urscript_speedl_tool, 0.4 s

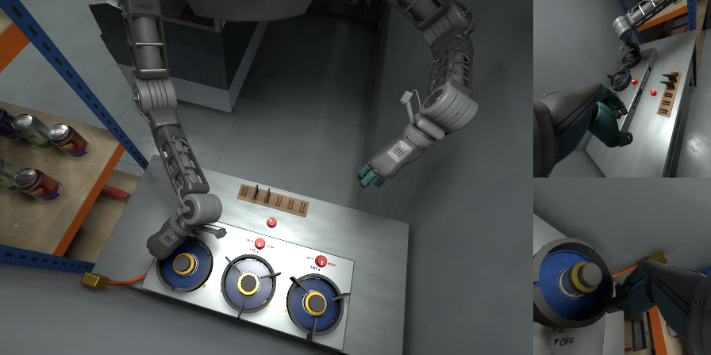R -254 765 136, -37 90 22, -63 -7 -77, 0, tips 13 41 123, 21 54 125, 6 54 126, -10 43 56. L 298 604 284, 8 100 -2, 81 -5 59, 36, tips 15 -22 124, 24 -72 126, 7 -72 126, -10 -40 66. Base. Camera 917, 4 91 41, 100 -4 0

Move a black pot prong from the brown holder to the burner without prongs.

speedl(in_tool([0.005, -0.002, 0.015, 0.00, 0.00, 0.00]), a=5) # right
rq_move(255) # right
set_thumb([0.000, 0.000, 0.000]) # right
set_index([0.002, 0.007, 0.004]) # right
set_middle([0.000, 0.000, -0.003]) # right
set_ring([0.000, 0.000, 0.000]) # right
speedl(in_tool([0.000, 0.000, 0.000, 0.00, 0.00, 0.00]), a=5) # left
rq_move(161) # left
set_thumb([0.000, 0.000, 0.000]) # left
set_index([0.000, 0.000, 0.000]) # left
set_middle([0.000, 0.000, 0.000]) # left
set_ring([0.000, 0.000, 0.000]) # left
set_base([0.000, 0.000, 0.000])
